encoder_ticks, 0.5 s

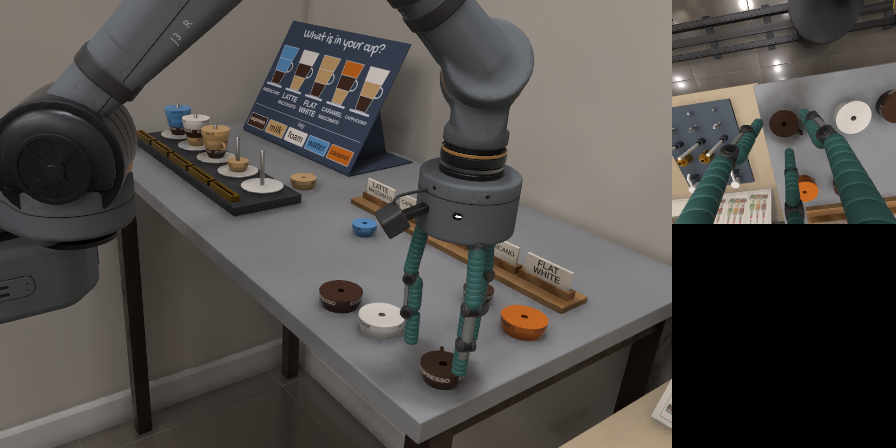R joints 68 -41 33 103 -13 51 -75, 452 -317 50, 1 0 -100, -55 83 0, 66. Torso joints 739. Base. Camera -19 -727 444, 55 74 -39, 81 -58 5
2826,1580,2424,3216,1898,2631,1200,66,739,0,0,2048

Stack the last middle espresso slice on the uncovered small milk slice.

2830,1574,2472,3238,1921,2550,1224,18,739,0,0,2048
